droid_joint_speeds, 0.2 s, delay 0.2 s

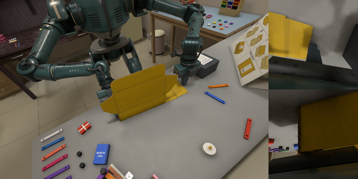R joints 65 35 -88 108 28 -76 79, 524 -114 726, 64 -1 -77, -2 100 -3, 8. L joints 65 46 -74 91 73 -88 44, 494 251 718, 1 0 -100, -2 100 0, 0. Torso joints 254. Base. Camera 873 -95 1198, -68 15 -72, 35 93 -14

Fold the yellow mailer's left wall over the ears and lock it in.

[0.00, 0.00, 0.00, 0.00, 0.00, 0.00, 0.00, 1.00, 0.00, -0.02, 0.00, -0.02, 0.00, -0.01, 0.00, 1.00, 0.000, 0.000, 0.000, 0.00]
